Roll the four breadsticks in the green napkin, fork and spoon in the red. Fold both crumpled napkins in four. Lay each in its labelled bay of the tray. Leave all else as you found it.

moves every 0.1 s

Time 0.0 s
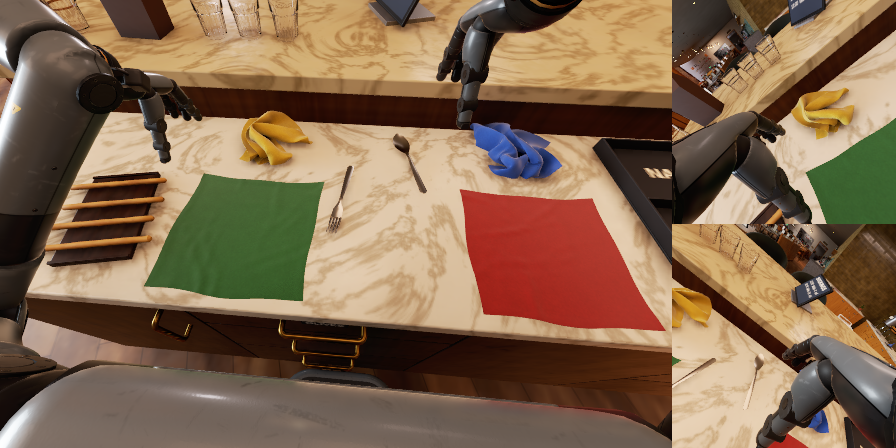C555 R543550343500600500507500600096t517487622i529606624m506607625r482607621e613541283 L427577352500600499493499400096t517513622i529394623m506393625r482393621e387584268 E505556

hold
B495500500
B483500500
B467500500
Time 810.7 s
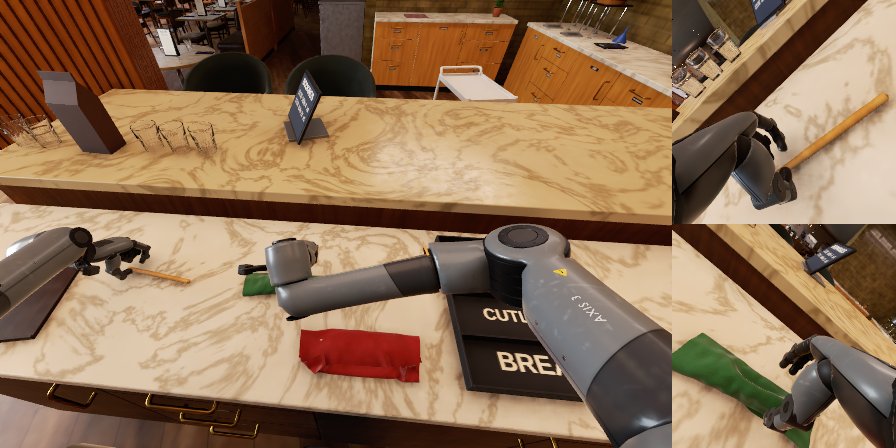C545 R476641347500600500506500600064t517507624i527587625m506587625r484587621e562572303 L359656357500600500478500402011t517473608i526434609m506456575r487460567e379576255 E506546

R497512500 L501505500
R498513500 L501505499
R499512499 L500505499
R500511500 L499505500
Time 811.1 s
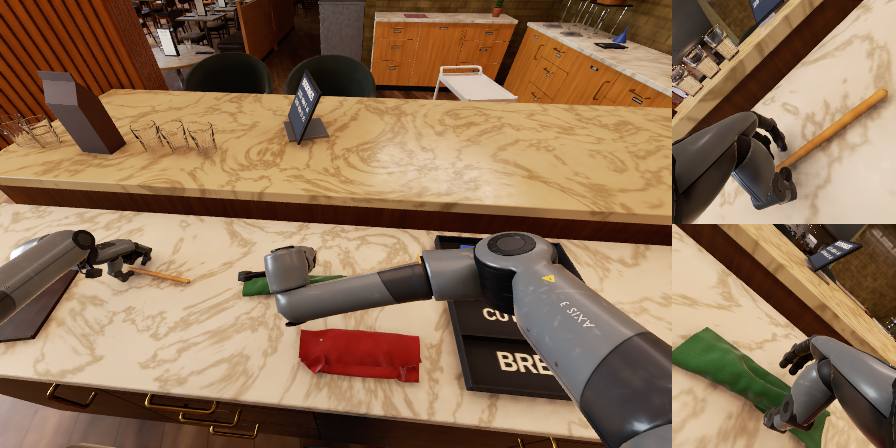C545 R475646347500600501506499600064t517507624i527587625m506587625r484587621e560575302 L359658357500600500478500402011t517473608i526434609m506456575r487460567e379577256 E506546

R500510500 L500504500
R500509500 L501503500
R500508500 L501502500
R500506499 L500501500
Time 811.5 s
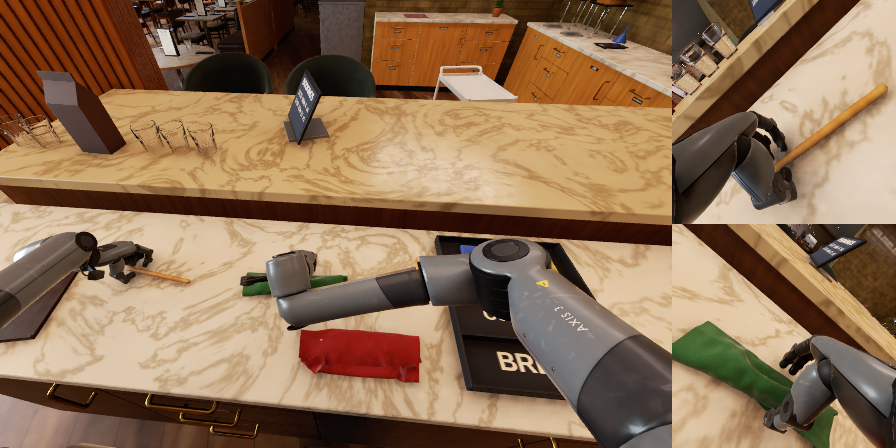C545 R475650347500600501506499600064t517507624i527587625m506587625r484587621e559577302 L359659357500600500478500402011t517473608i526434609m506456575r487460567e380578256 E506546

R500504499 L500501500
hold
L500500500
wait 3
R500501500 L500500500
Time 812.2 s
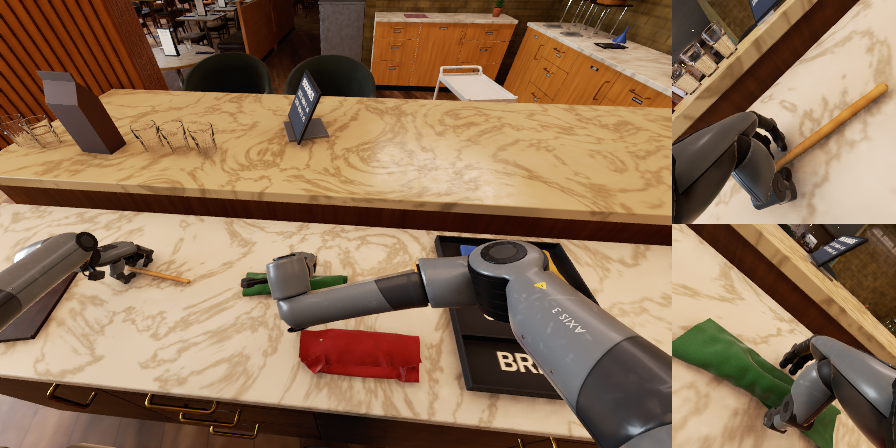C545 R475652347500600501506499600064t517507624i527587625m506587625r484587621e559578301 L359660357500600500478500402011t517473608i526434609m506456575r487460567e380579257 E506546

L500501500
R500501500
L500501500
R500501500 L500502500t500501499
hold
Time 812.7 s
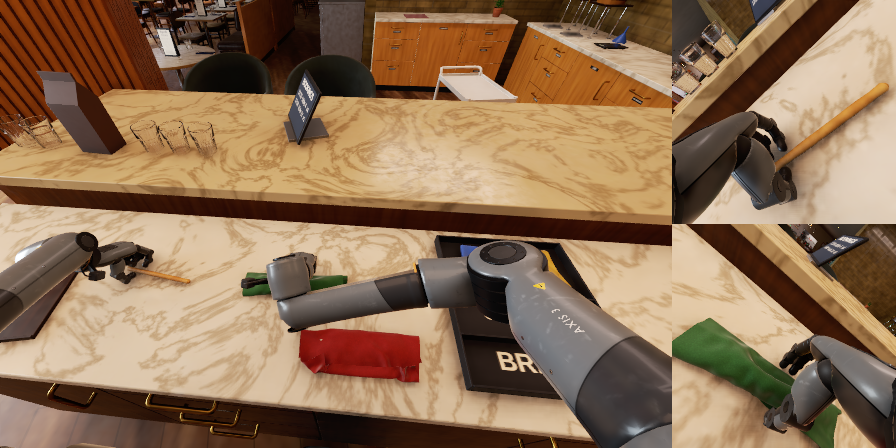C545 R475652347500600501506499600064t517507624i527587625m506587625r484587621e558578301 L359660357500600500478500402011t517473608i526434609m506456575r487460567e380579257 E506546

hold
hold
Rt500503500i500498500m500497500r500497500 Lt500498500i500502500
Rt500505500i500496500m500495500r500495500 L500501499t500496500i500505500
Rt500505500m500495500r500495500
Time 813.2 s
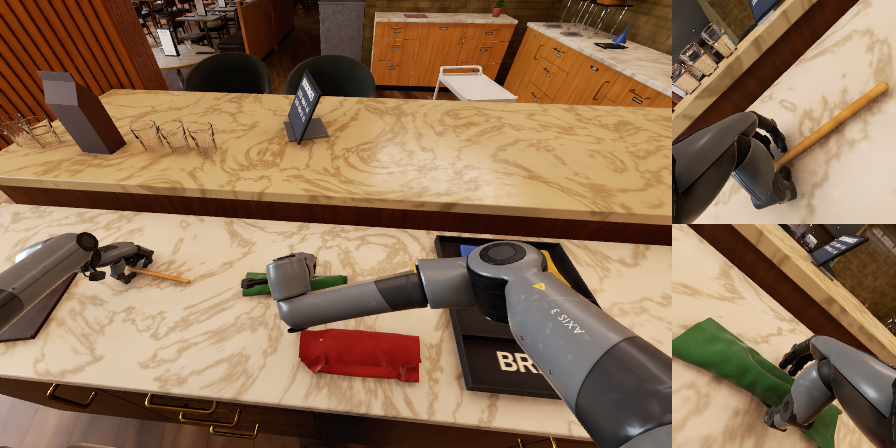C545 R475652347500600501506499600058t517510624i527584625m506584625r484583621e558578301 L359660357500600500478500402008t517471607i525438609m506456575r487460567e380579257 E506546

Rt500505500i500496500m500495500r500495500 Lt500496500i500504500
Rt500504500i500496500m500495500r500495500 L500501500i500504500
Rt500504500i500496500m500495500r500495500 Li500504500
Rt500504500i500495500m500495500r500495500 Lt500501501i500502501
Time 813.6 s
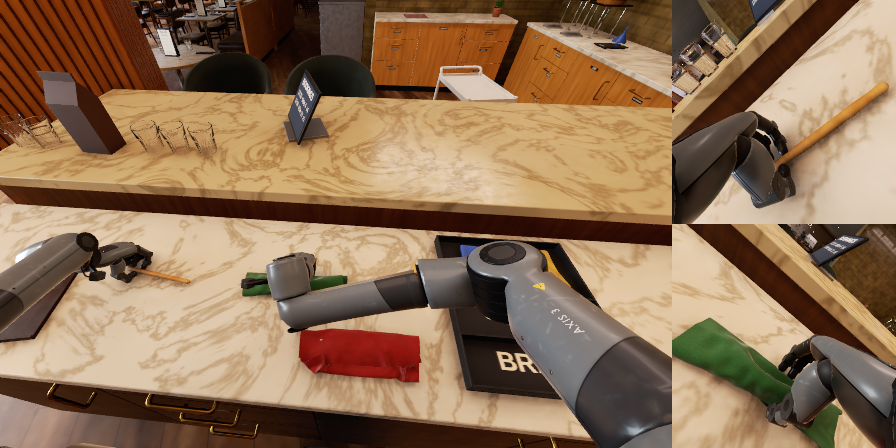C545 R475652347500600501506499600048t517514624i527580625m506578625r485578621e558578301 L359660357500600500478500402004t517469607i525441609m506456575r487460567e380579257 E506546

Rt500504500i500495500m500495500r500495500 Lt500501500i500501500m500500499r500500499
Rt500504500i499494500m500495500r500495500 Lt501498499i500502498m500500497r500500497
Rt500504500i499494500m500495500r500495500 Lt501496498i500503497
Rt500504500i499494500m500495500r500495500 Lt501494498i500505498m500500497r500500497
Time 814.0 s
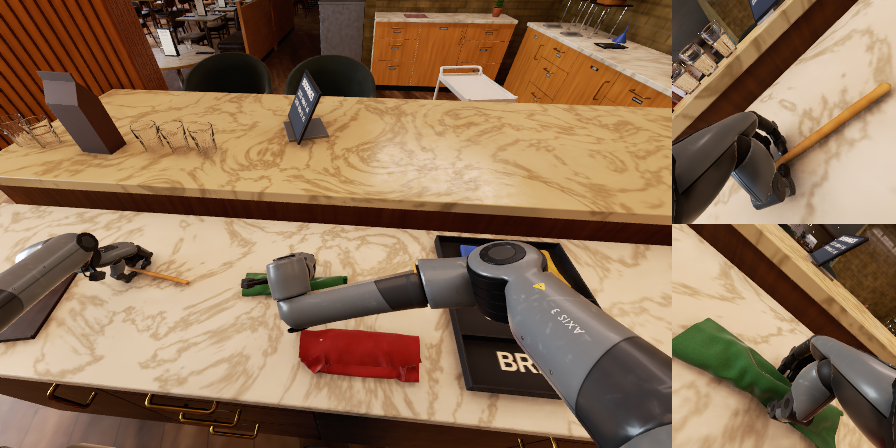C545 R475652347500600501506499600037t517519624i526573625m506572625r485571621e558578301 L359661357500600500478500402003t518469606i525442607m506456572r487460564e380579257 E506546

Rt500504500i499494500m500495500r500495500 Lt500495499m500500497r500500497
Rt500504500i499494500m500495500r500495500 Lm500500497r500500497
Rt500505500i499493500m500495500r500495500 Lm500500497r500500497
Ri499492500m500494500r500495500 Lm500500497r500500497
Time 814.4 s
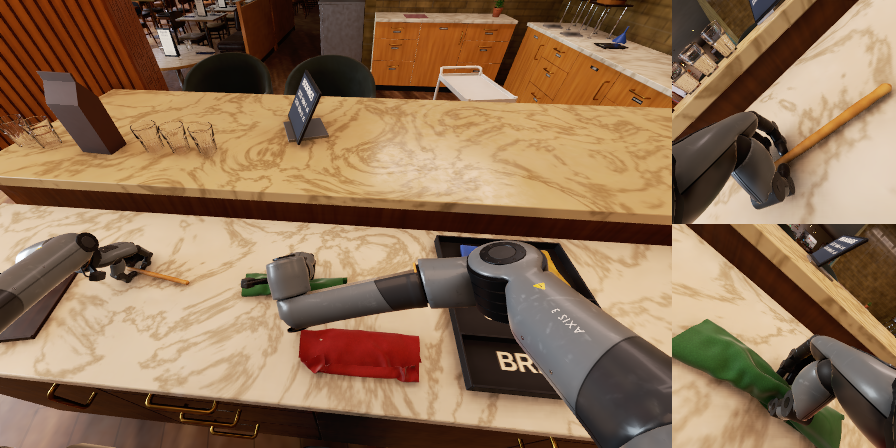C545 R474652347500600501506499600031t517520624i525567626m506568625r486565621e558578301 L359660357500600500478500402002t517468607i525443608m506456569r487460560e380579257 E506546

Rt500503499i500496499m500498499r501494500 Lm500500497
Rt500508499i500494498m500497499r501494500 Lm500500497r500499498
Rt501511498i499493498m500496499
Rr500498499 Lm500500497r500499498
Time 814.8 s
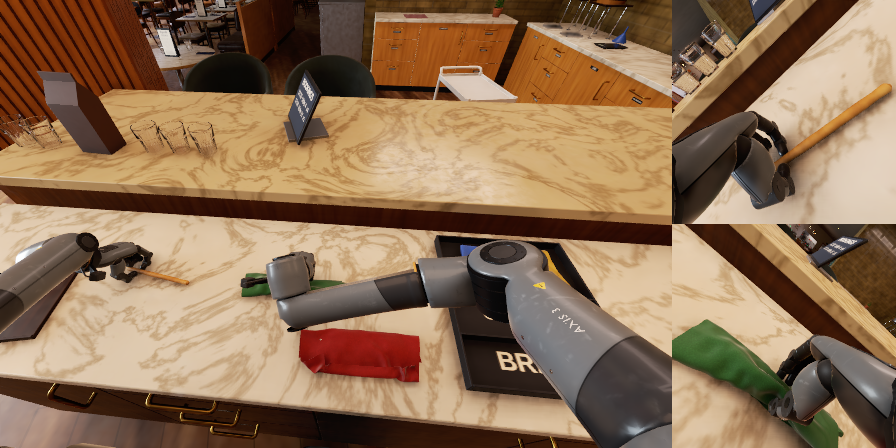C545 R474651347500600501505499600027t516521624i525563625m506566625r486561622e558578302 L359660357500600500478500402002t517468607i525443608m506456565r487459558e380579257 E506546

R501503500500500500500m500497499r500498499
hold
Lm500499499r500499499
Rt500505499i500497499m500498500
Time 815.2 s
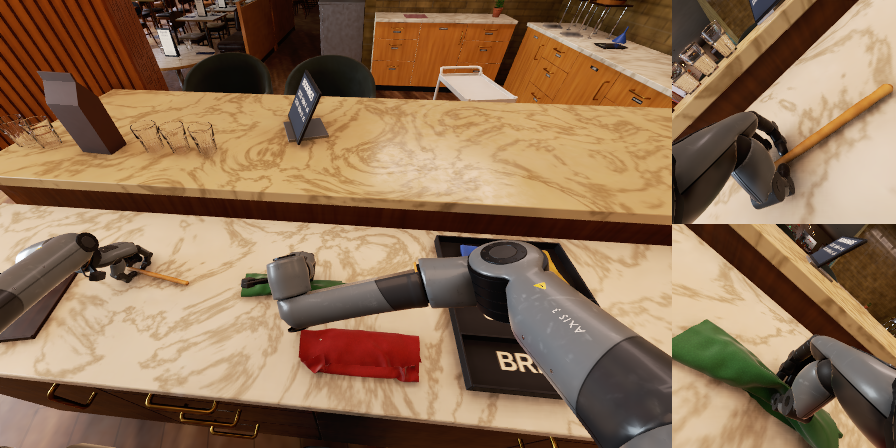C545 R475652348500600501506499600018t517528623i525561624m506563624r486559621e558578302 L359660357500600500478500402002t517468607i525443608m506455563r487458556e380579257 E506546

Ri500497499
hold
Rt501504500i500497500
Rt501506499i500496499m500498499
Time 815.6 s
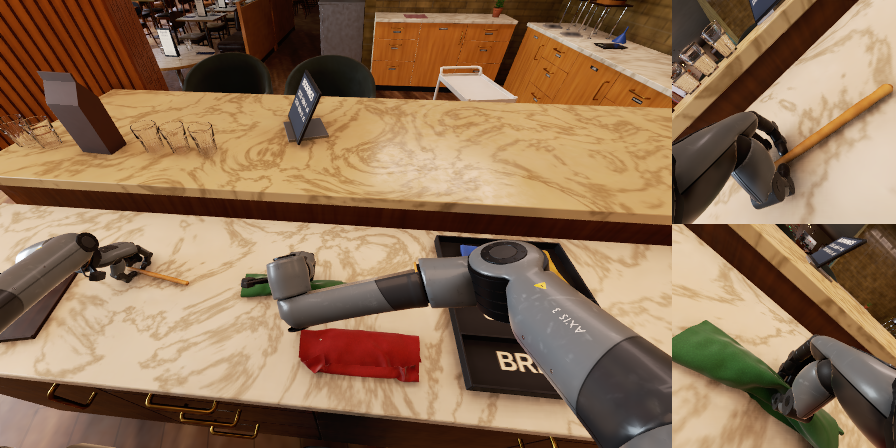C545 R475651348500600501506499600016t517528623i525560624m506563624r486559621e558578302 L359660357500600500478500402003t517468607i525443608m506455563r486458556e380579257 E506546

Rt501507499i500495499
R500504499t501507499m500497500
Rt500503500i500497500m500499501
hold
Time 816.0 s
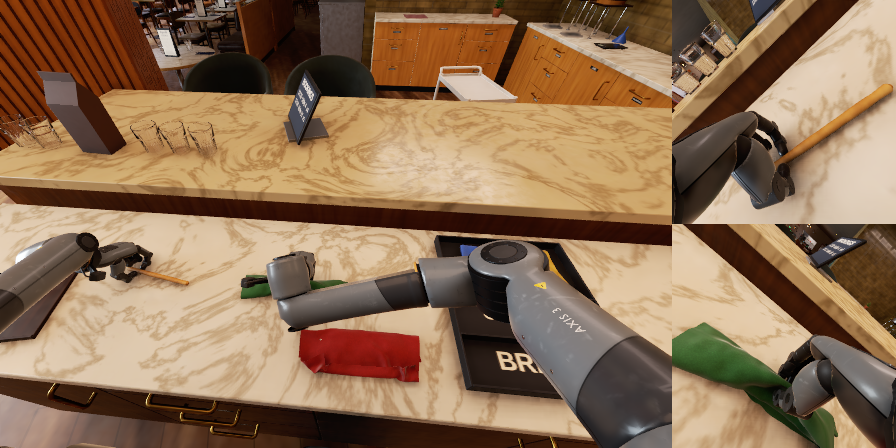C545 R475651348500600501506499600009t517533622i524557624m506560624r486559621e558578302 L359660357500600500478500402003t517468607i525443608m506455563r486458556e380579257 E506546

Rt500502500i500497500m500498500
hold
Rt500503499i500498499
Rt500504499i500498499m500498500
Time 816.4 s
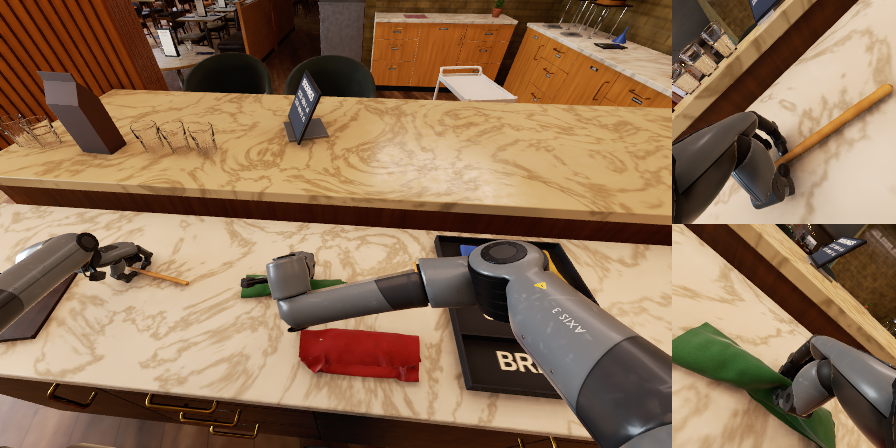C545 R474651348500600501505499600006t517534622i524555624m506559624r486559621e558578302 L359660357500600500478500402003t517468607i525443608m506455563r486458556e380579257 E506546

Rt501505499i500497499m500498500
hold
hold
Rm500498500
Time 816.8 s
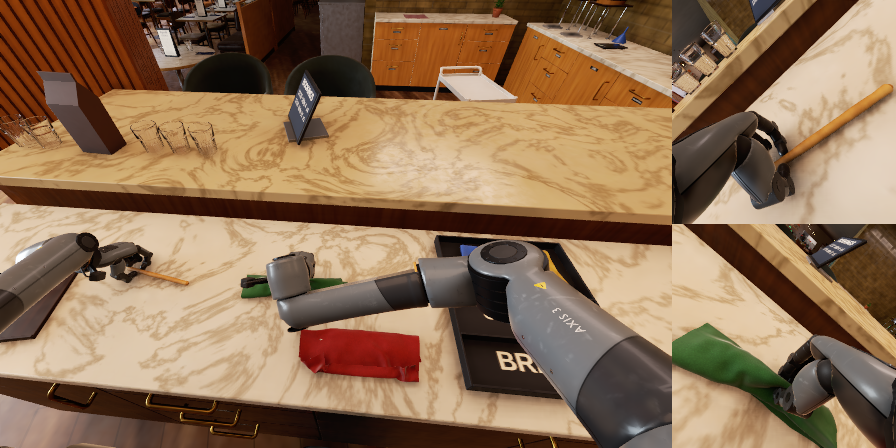C545 R474651348500600501505499600004t517535622i524554623m506558624r486559621e558578302 L359660357500600500478500402003t517468607i525443608m506455563r486458556e380579257 E506546

Rt500502500m500499500
hold
Rm500499500
Rt500503499i500498500
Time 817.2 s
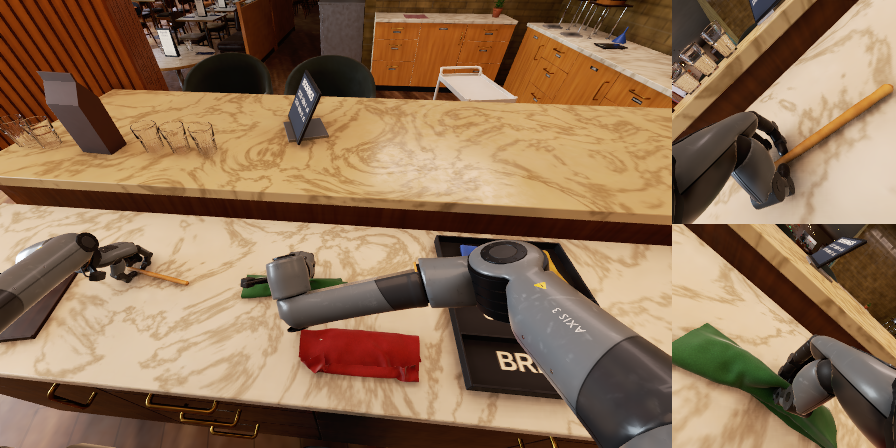C545 R474651348500600501505499600004t517535623i524553623m506557624r486559621e558578302 L359660357500600500478500402003t517468607i525443608m506455563r486458556e380579257 E506546

Rm500498500
hold
hold
hold
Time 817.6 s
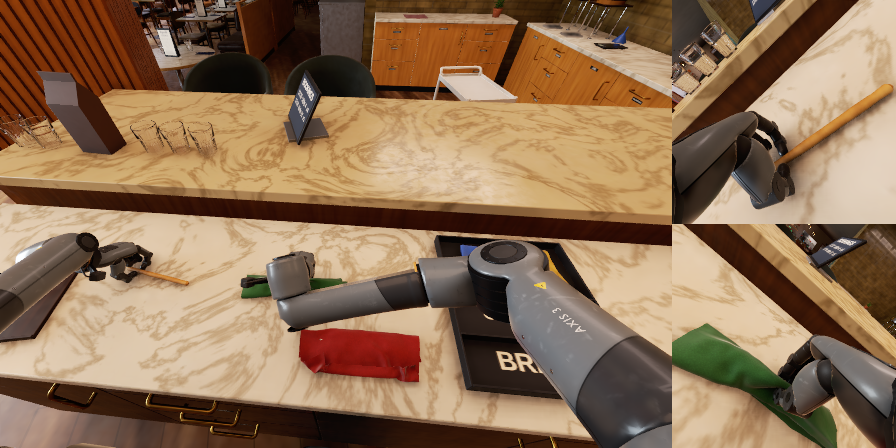C545 R474651348500600501505499600004t517535622i524553624m506557624r486559621e558578302 L359660357500600500478500402003t517468607i525443608m506455563r486458556e380579257 E506546

hold
hold
hold
hold
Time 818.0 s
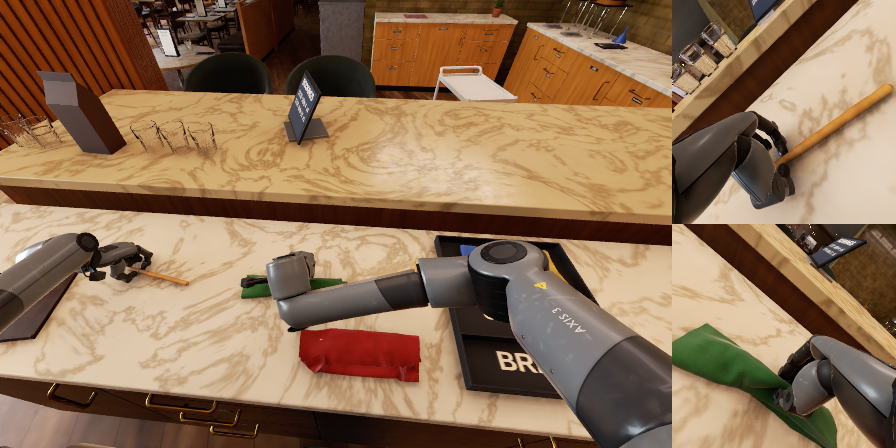C545 R474651348500600501505499600003t517535622i524553624m506556624r486559621e558578302 L359660357500600500478500402003t517468607i525443608m506455563r486458556e380579257 E506546

hold
hold
hold
hold
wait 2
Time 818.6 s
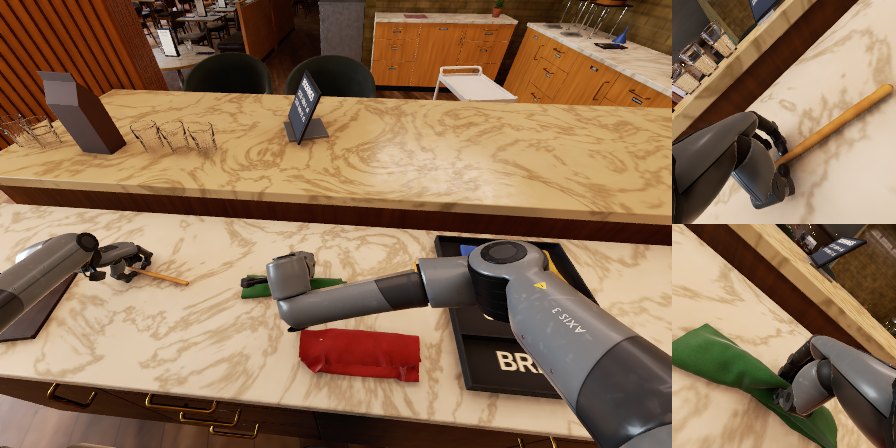C545 R474651348500600501505499600003t517535622i524553624m506556624r486559621e558578302 L359660357500600500478500402003t517468607i525443608m506455563r486458556e380579257 E506546

hold
R501504500
hold
R500503500
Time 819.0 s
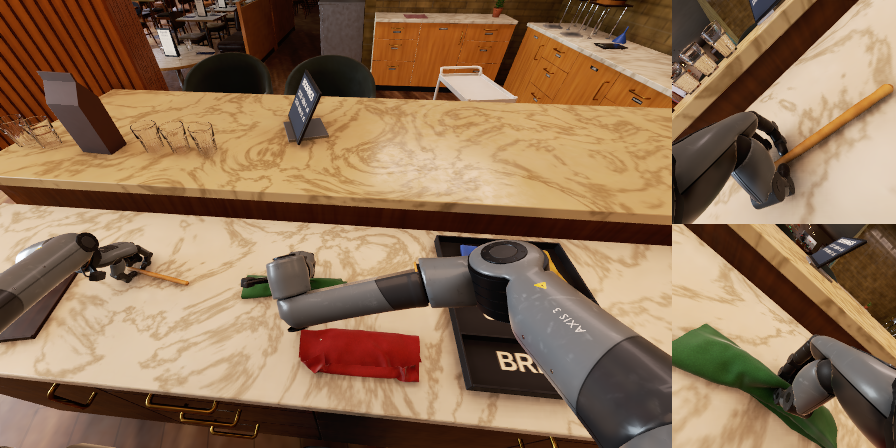C545 R475651348500600501505499600003t517535622i524553624m506556624r486559621e559578302 L359660357500600500478500402003t517468607i525443608m506455563r486458556e380579257 E506546

R501502500
R501501500
R500500500e500496501
R500500501
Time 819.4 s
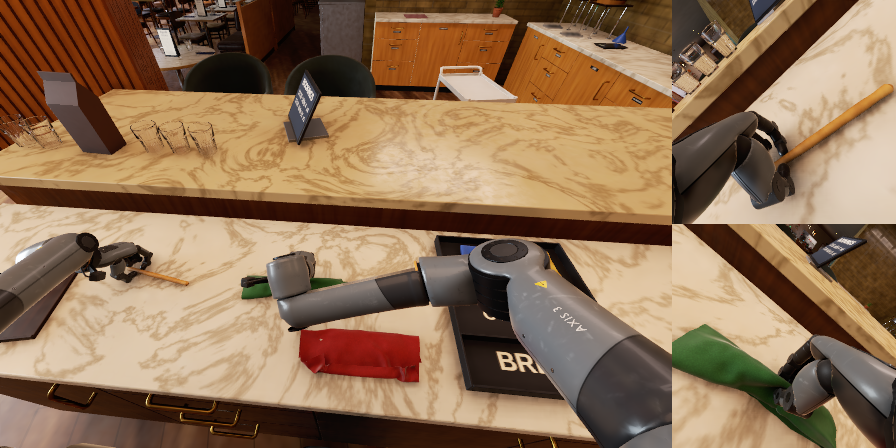C545 R475651347500600501506499600003t517535622i524553624m506556624r486559621e559577302 L359660357500600500478500402003t517468607i525443608m506455563r486458556e380579257 E506546

R500500501t501504500
R500500500
Ri500498499
Rt500504499m500498500
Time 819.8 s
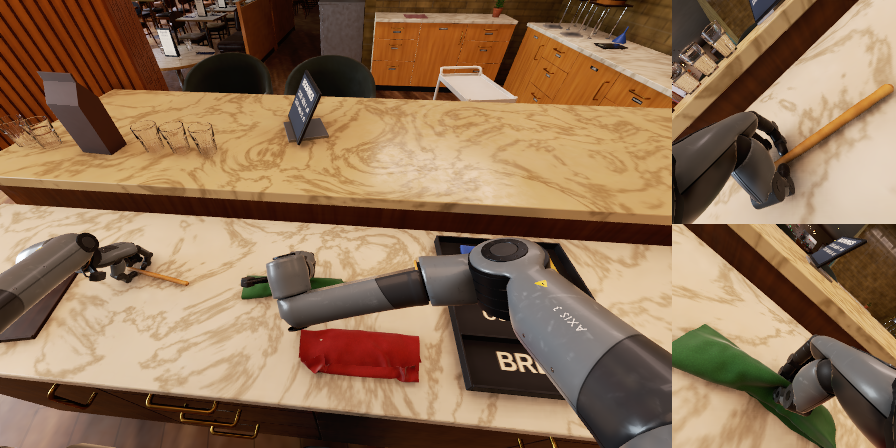C545 R475651347500600501506499600002t517536623i524553624m506556624r486559621e559577302 L359661357500600500478500402003t517468607i525443608m506455563r486458556e380579257 E506546

Ri500497500
hold
Ri500496499m500498499
Rt501505499m500497499
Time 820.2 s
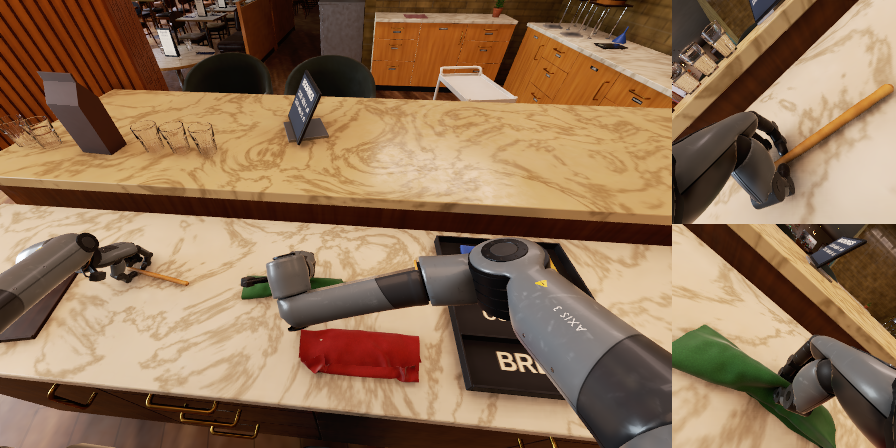C545 R475651347500600501506499600002t517535623i524552624m506555624r486559621e559577302 L359661357500600500478500402003t517468607i525443608m506455563r486458556e380579257 E506546

hold
hold
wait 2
R500500500i500496499 L500500500
L500499500
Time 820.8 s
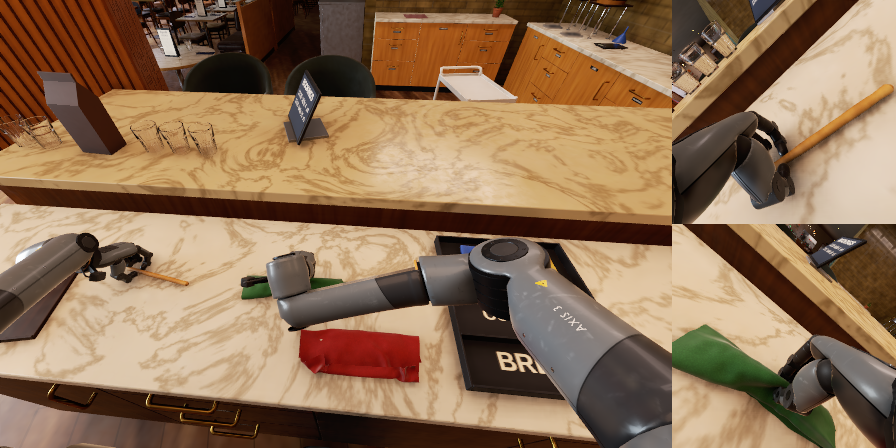C545 R475651347500600501506499600001t517536623i524552624m506554625r486559621e559577302 L359661357500600500478500402003t517468607i525443608m506455563r486458556e380579257 E506546

R500499501 L500497500t501494498i500505498
R500498500t501506498 L500495500
R500497500 L500493500
R500496500 L501493500
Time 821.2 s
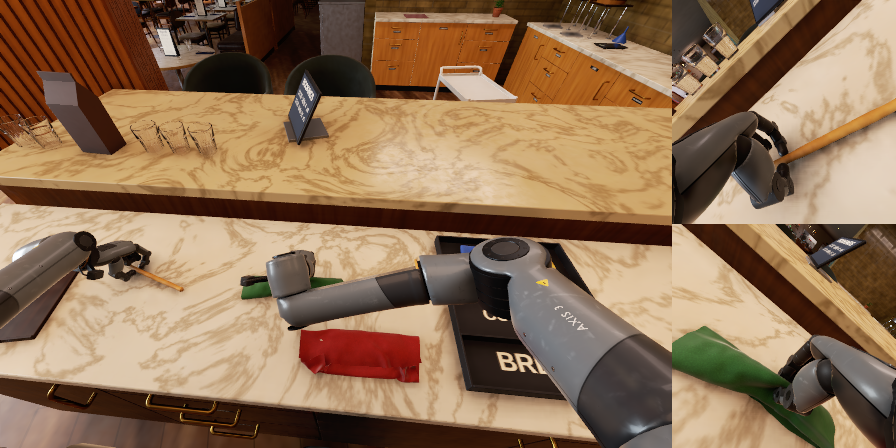C545 R475650347500600501506499600000t517536623i524552625m506554624r486559621e559576302 L359658357500600500478500402002t517468607i525443608m506455563r486458556e380578256 E506546

R500496500t501507498 L501493500
R500496500i500495498m500498499 L500493500
R500496500t501508498 L500493500
R501496500t501509497i500494498m500497499 L500494500
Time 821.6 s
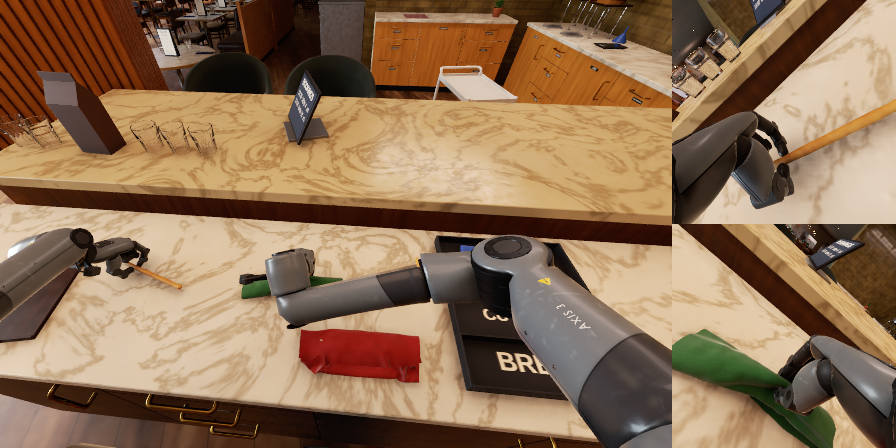C545 R475648347500600501505499600000t517536623i524552624m506554624r486559621e559576302 L359656357500600500478500402002t517468607i525443608m506455563r486458556e379576255 E506546

R501496500t501511497 L500493500
R500496500i499493497r500499500 L500493500
R500495500t501513496i499492497m500497498 L500493500
R500495500t502514495i499491496m500496498 L500493500
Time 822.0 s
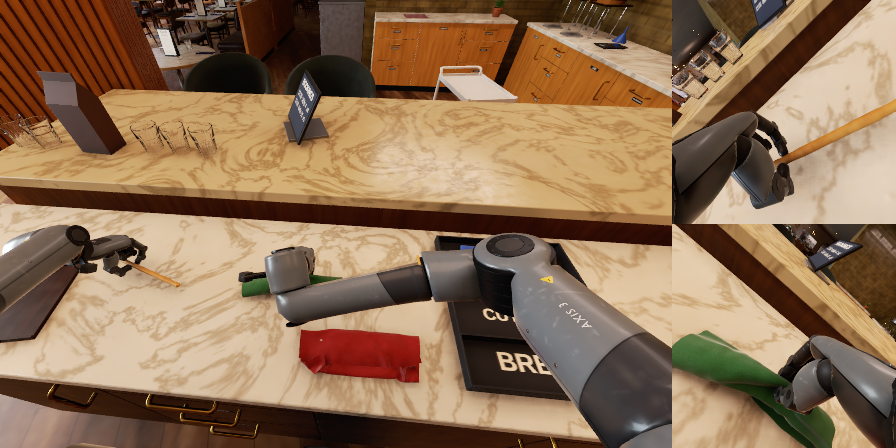C545 R475646347500600501506499600000t517537623i524552625m506553624r486559621e560575302 L359653357500600500478500402002t517468607i525443608m506455563r486458556e378575255 E506546

R500496500t502515495i499490496r500499500 L501493500
R500496500m500495498 L501493500
R501495500t502516494i499489496r500499500 L500493499
R501496500t502517494r500498500 L500494499
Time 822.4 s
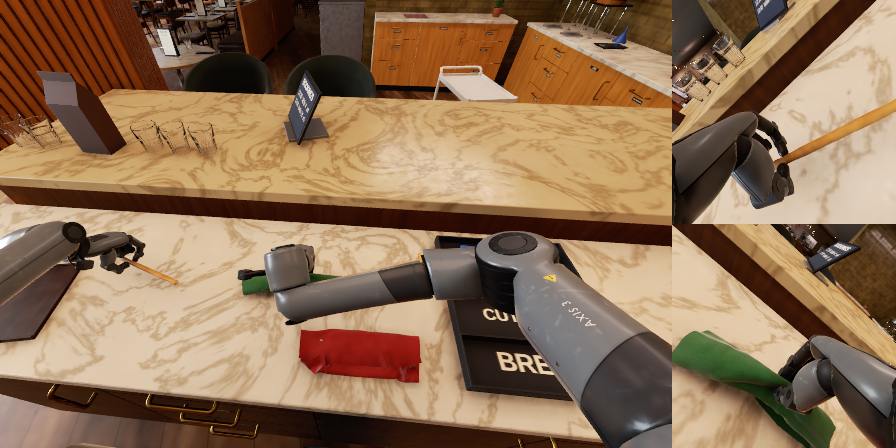C545 R475645347500600501505499600000t517537623i524552625m506553624r486558621e560574303 L359650357500600500478500402002t517468607i525443608m506455563r486458556e378573254 E506546

R500497500t502519493i499488495m500495498 L500496500
R500498499i499487495m500494498 L500496500
Rr500498499
R500499500
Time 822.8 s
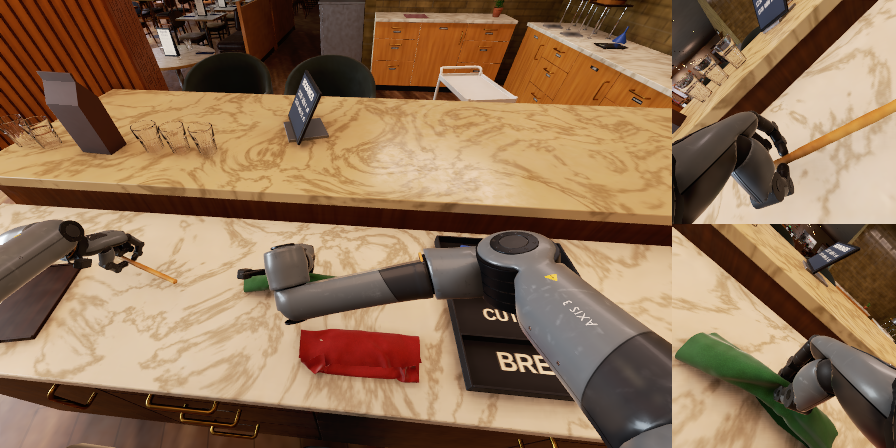C545 R475644347500600501506499600000t516537623i524551625m506552625r487555620e560574303 L359649357500600500478500402002t517468607i525443608m506455563r486458556e377572253 E506546

hold
Rt503520493i499487495
hold
Rm500494497
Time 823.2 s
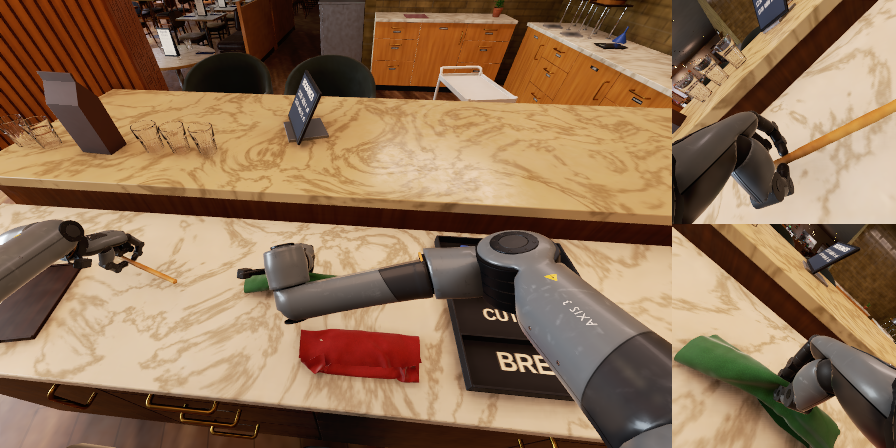C545 R475644347500600501506499600000t516537624i524551625m506552625r487555620e560574303 L359649357500600500478500402002t517468607i525443608m506455563r486458556e377572253 E506546

hold
Rt503521492m500493497
hold
Ri499486494
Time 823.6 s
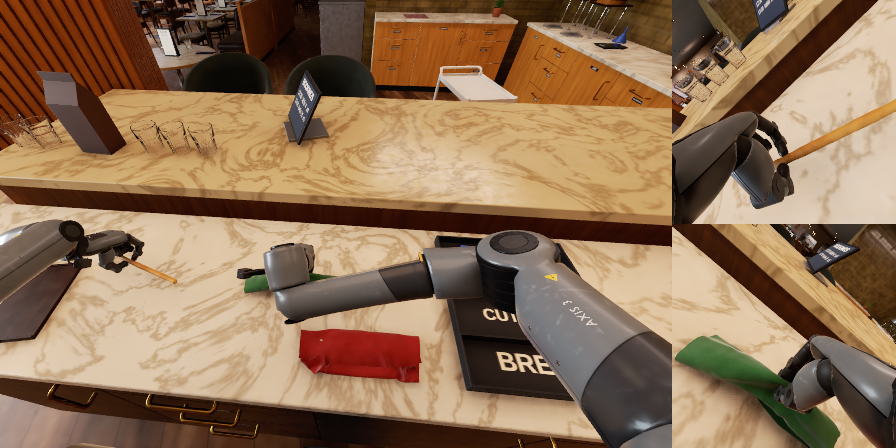C545 R475644347500600501505499600000t516537624i524551625m506552625r487555620e560574303 L359649357500600500478500402002t517468607i525443608m506455563r486458556e377572253 E506546

hold
hold
hold
hold
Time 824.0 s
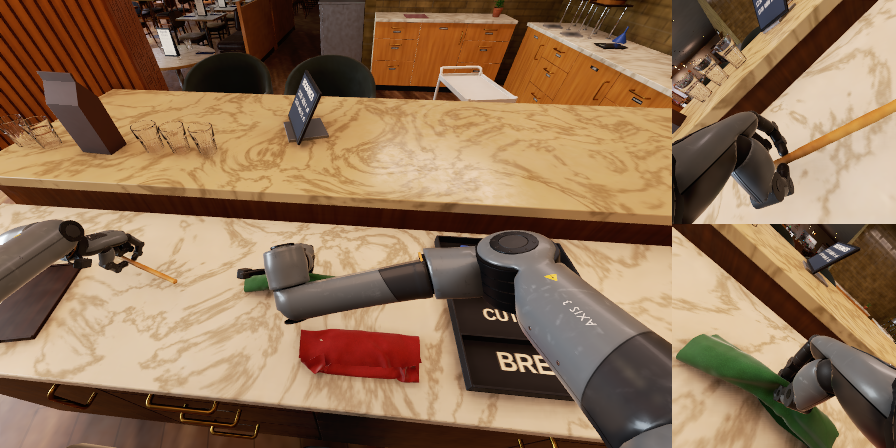C545 R475644347500600501505499600000t516537624i524551625m506552625r487555620e560574303 L359649357500600500478500402002t517468607i525443608m506455563r486458556e377572253 E506546

hold
hold
hold
hold
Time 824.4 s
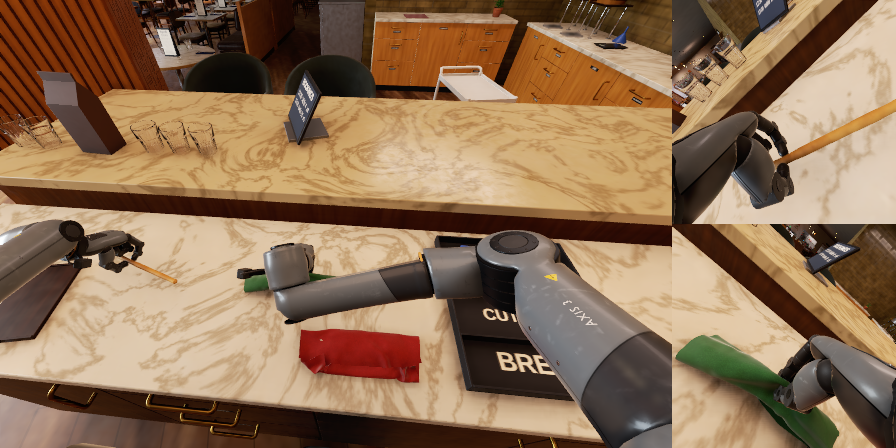C545 R475644347500600501505499600000t516537624i524551625m506552625r487555620e560574303 L359649357500600500478500402002t517468607i525443608m506455563r486458556e377572253 E506546

hold
hold
R501499500 L502499501500501500500
R501497500 L505499502500503500500
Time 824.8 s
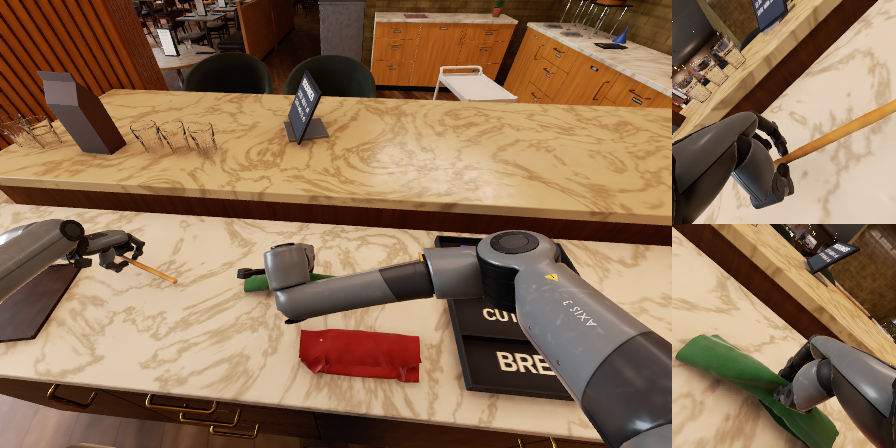C545 R475644348500600501506499600000t516537624i524551625m506552625r487555620e560574303 L360649357500600500477500403002t517468607i525443608m506455563r486458556e377572254 E506546

R500495500 L508499502500504500500
R500493500 L509498503500505500500
R500492499 L511498504500506500500
R500491499 L512498504500507500500
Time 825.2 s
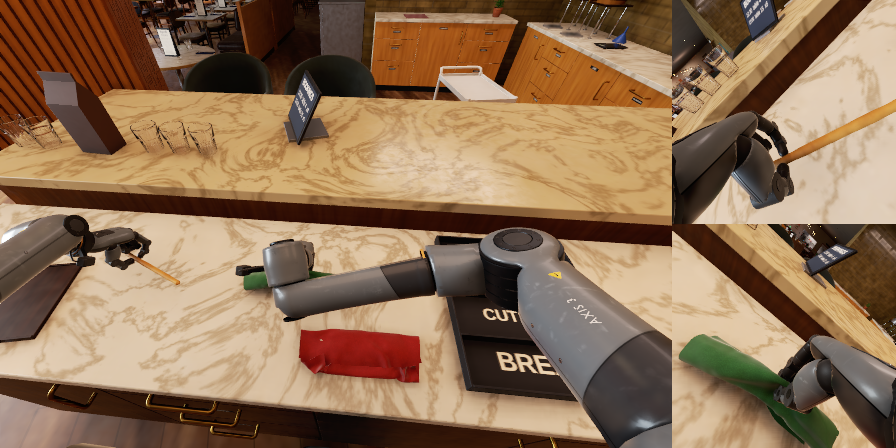C545 R475641347500600501505499600000t516537624i524551625m506552625r487555620e561573303 L364648359500600500469500405002t517468607i525443608m506455563r486458556e378573255 E506546

R500491500e500492503 L513498504500507500500
R500491501e500492503 L512497504500507500500
R501492500 L512497503500507500500
R501491500 L512497504500507500500
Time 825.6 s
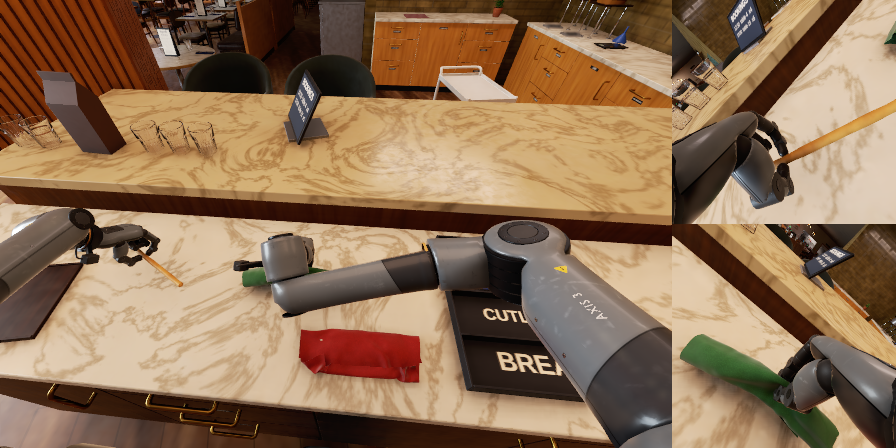C545 R475637347500600501506499600000t516537624i524551625m506552625r487555620e561570304 L369647360500600500459500409002t517468607i525443608m506455563r486458556e378574257 E506546

R500491500 L512497504500507500500
R500491500 L512498504500507500500
R500492500 L512498504500507499500
R500492500 L512498504500507499500t503494498i500504499
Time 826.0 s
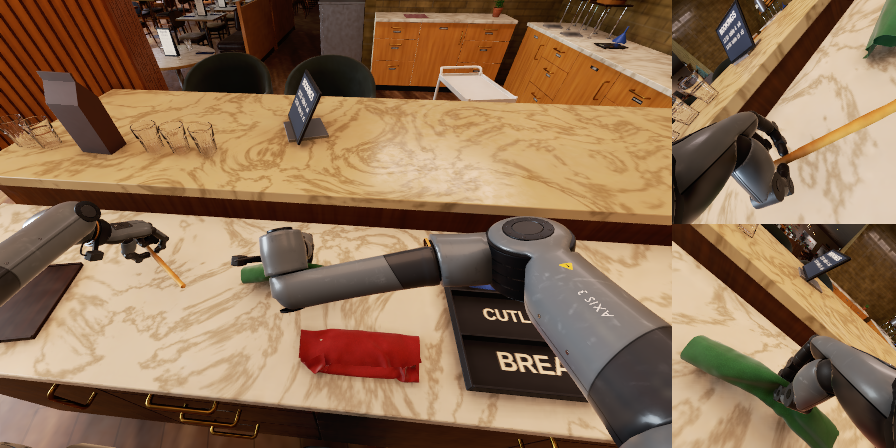C545 R475633347500600501505499600000t516537624i524551625m506552625r487555620e562569304 L374646362500600500449500414002t517468607i525443608m506455563r486458556e379575259 E506546

R500492500 L512497504500507500500
R500491500 L512497504500507500500
R501491499 L512498504500507500500
R501491500 L512498504500507500500
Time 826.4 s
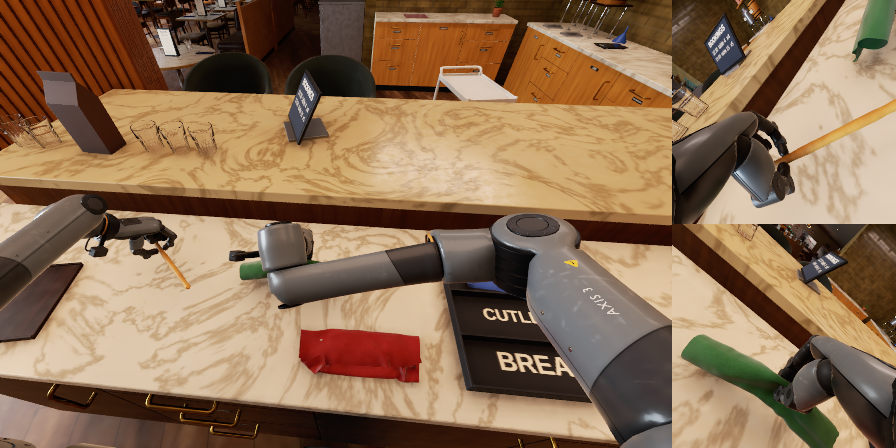C545 R475629347500600501505499600000t516537624i524551625m506552625r487555620e562568305 L379645364500600500440500420001t518467607i525443609m506455563r486458556e381576262 E506546

R500491500 L512498504499507500500
R500491500 L512497504500506500500
R500492500 L511498504500506500500
R500493500 L510498503500506500500i499506497
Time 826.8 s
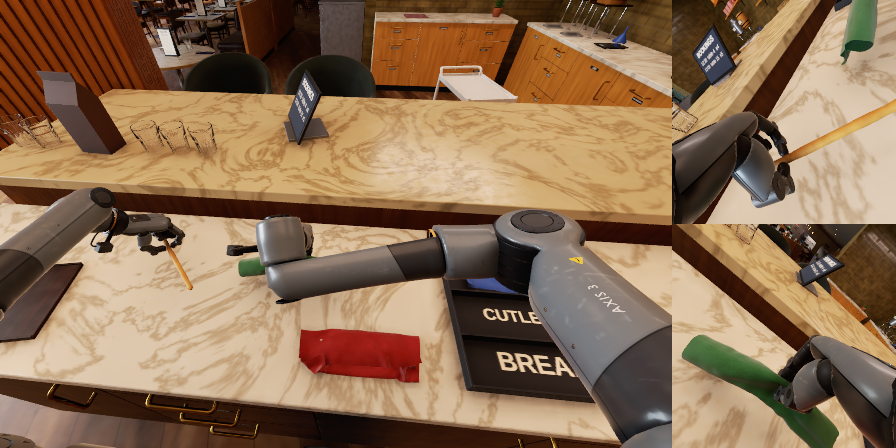C545 R475626347500600501505499600000t516537624i524551625m506552625r487555620e563566305 L384644366500600500433500426001t518467607i525443609m506455563r486458556e382577265 E506546

R500495499 L508498502500505500500
R500496500 L506499502500503500500
L503499501
R500499500
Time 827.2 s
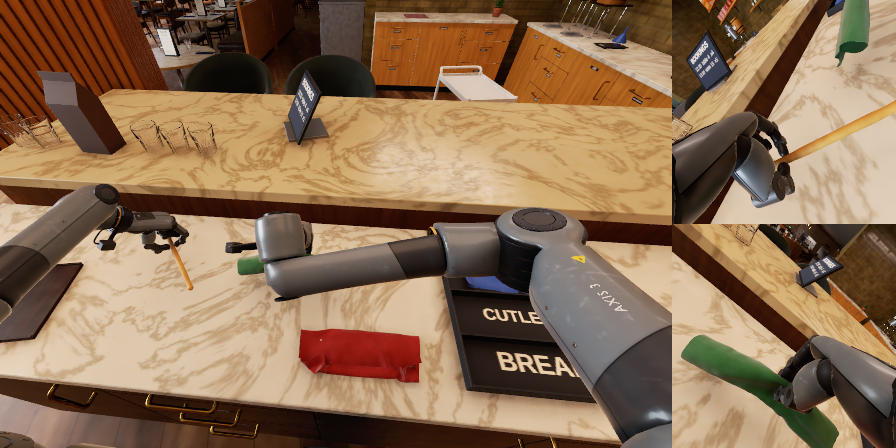C545 R475625348500600501505499600000t516537624i524551625m506552625r487555620e563566305 L386644367500600500430500428001t518467607i525443609m506455563r486458556e383577267 E506546

hold
hold
hold
hold
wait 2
